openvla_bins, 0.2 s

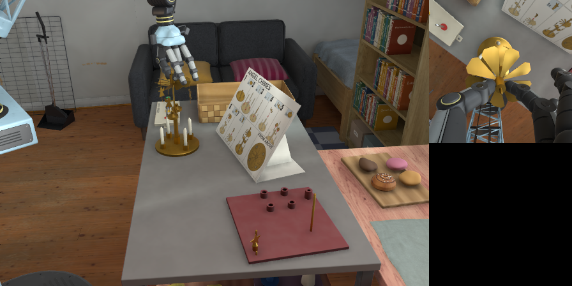R -155 -250 1516, 8 90 42, 68 26 -69, 14, tips 0 -20 175, 30 96 176, 0 17 178, -30 105 172. Camera 798, -2 -88 -48

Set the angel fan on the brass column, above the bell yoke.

128 132 130 128 128 128 0 128 128 128 128 128 128 128 128 128 128 128 128
